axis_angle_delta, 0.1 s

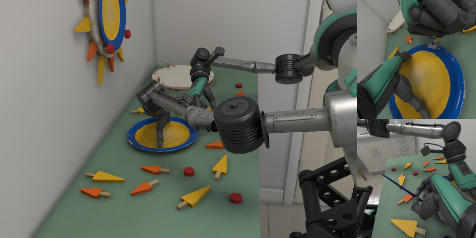R 439 -147 75, -54 38 -75, 51 86 7, 0, tips 18 38 106, 19 54 108, 7 45 62, -10 43 56, -22 42 51. L 593 -134 2, 0 -1 -100, -11 99 -1, 96, tips 15 36 105, 21 -130 107, 4 -131 108, -13 -131 105, -31 -125 83. Base. Camera 331 878 603, 18 -87 -46, -98 -19 -3

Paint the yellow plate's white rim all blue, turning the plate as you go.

right position: 0.1 -0.1 0.0; rotation: 0.91 0.41 0.04 0.2; thumb: 0.2 2.0 -1.1; index: 0.7 -2.4 -2.8; ring: 0.0 0.0 0.0; little: 0.0 0.0 0.0
left position: 0.0 0.1 -0.5; rotation: 0.48 0.34 -0.81 0.4; thumb: -0.2 -0.1 0.1; index: 0.0 0.0 0.0; middle: 0.1 0.0 0.1; ring: 0.0 0.0 0.0; little: 0.0 0.0 0.0
base: 0.0 0.0 0.0
